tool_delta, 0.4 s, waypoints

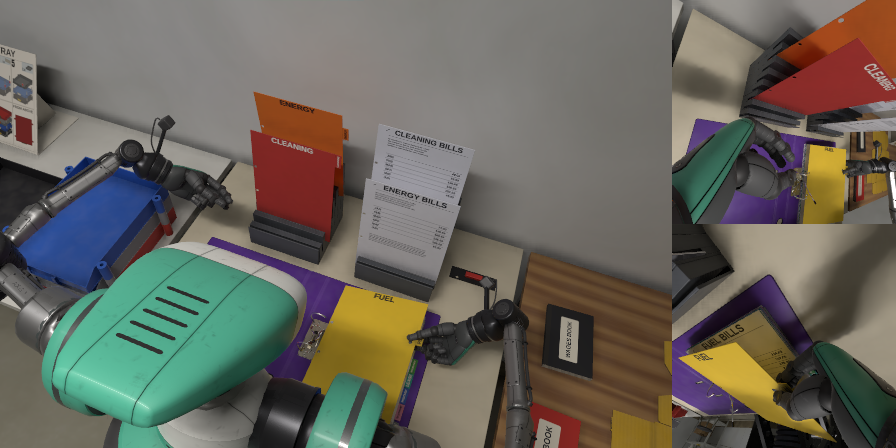R 198 1062 522, -100 10 0, 10 99 -7, 0, tips 15 40 124, 22 50 125, 6 50 124, -9 40 63, -20 37 56. L -232 885 766, 77 24 -59, -29 -69 -66, 8, tips 15 -35 124, 23 -58 125, 6 -58 125, -10 -40 66, -21 -39 59. Base. Camera 1137, 2 78 62, 100 -2 0

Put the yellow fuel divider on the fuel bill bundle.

R501508502497500501500t504531485i497484492m498486491r500500500l501500500 L549471438520499532501t500500500i500500500m500500500l500500500 B500500500
